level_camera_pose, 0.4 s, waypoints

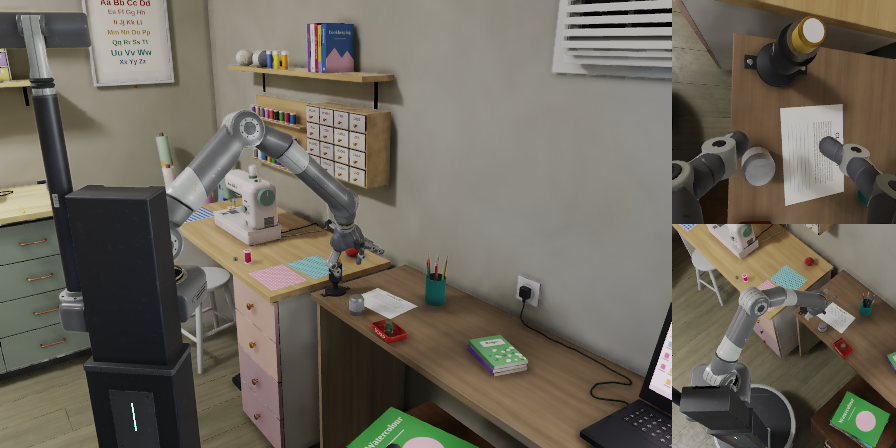R 36 751 1765, 5 93 36, 79 -26 55, 70, tips 0 -47 176, 30 125 157, 0 46 178, -30 125 157. Base. Camera 902, 0 32 95, 100 1 0
R509688691505593536579474555070t500500500i500500500m500500500r500500500 B500500500

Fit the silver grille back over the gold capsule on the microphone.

R514697680501599510536490593070
